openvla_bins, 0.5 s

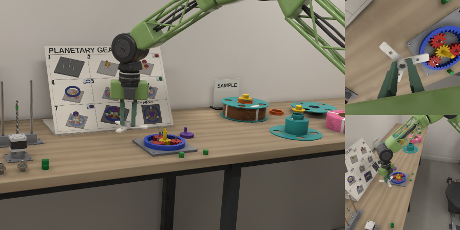R -138 32 1668, -6 97 25, 99 2 14, 22. Base. Camera 521, 6 -97 -25

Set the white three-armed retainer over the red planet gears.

208 112 124 126 159 138 0 128 128 128
